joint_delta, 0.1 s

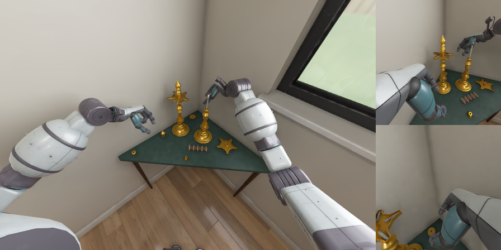R joints 50 19 -27 89 37 -65 48, 839 -43 292, 7 60 -80, 99 -13 -1, 39, tips 21 17 153, 21 99 155, 8 55 93. L joints 19 56 -11 124 61 -61 40, 566 247 293, -3 -47 -88, -100 8 -1, 26, tips 22 -26 153, 22 -90 155, 9 -55 92. Torso joints 547. Base. Head 6 48. Camera 135 8 804, 67 7 -74, 10 -100 0

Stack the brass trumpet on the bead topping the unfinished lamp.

R515465486419494555471499t500500500i500500500m500500500 L500500500500501501500499t500500500i500500500m500500500 E500500
